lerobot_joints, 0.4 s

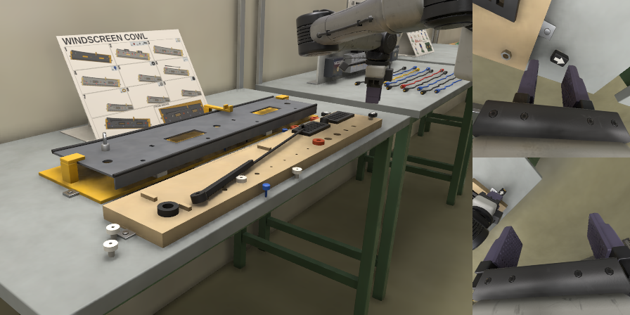R joints 88 40 -63 89 87 -115 48, 566 -256 319, 0 0 -100, 0 -100 0, 94. L joints 75 10 -90 81 76 -86 117, 529 -34 52, 0 0 -100, 70 -71 0, 35. Torso joints 372. Base. Camera -566 877 344, 87 -36 -34, -38 -93 2
{"right_j1.pos": 87.5, "right_j2.pos": 40.0, "right_j3.pos": -63.1, "right_j4.pos": 89.0, "right_j5.pos": 87.4, "right_j6.pos": -115.2, "right_j7.pos": 47.9, "right_grip.pos": 100, "left_j1.pos": 75.0, "left_j2.pos": 9.5, "left_j3.pos": -89.5, "left_j4.pos": 81.3, "left_j5.pos": 75.8, "left_j6.pos": -85.7, "left_j7.pos": 117.1, "left_grip.pos": 37, "t1.pos": 371.6, "forward.pos": 0.0, "left.pos": 0.0, "turn_left.pos": 0.0}

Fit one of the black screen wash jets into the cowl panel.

{"right_j1.pos": 87.5, "right_j2.pos": 40.0, "right_j3.pos": -63.1, "right_j4.pos": 89.0, "right_j5.pos": 87.4, "right_j6.pos": -115.2, "right_j7.pos": 47.9, "right_grip.pos": 100, "left_j1.pos": 75.2, "left_j2.pos": 9.2, "left_j3.pos": -90.1, "left_j4.pos": 80.8, "left_j5.pos": 76.1, "left_j6.pos": -85.2, "left_j7.pos": 106.4, "left_grip.pos": 37, "t1.pos": 371.6, "forward.pos": 0.0, "left.pos": -0.1, "turn_left.pos": 0.0}
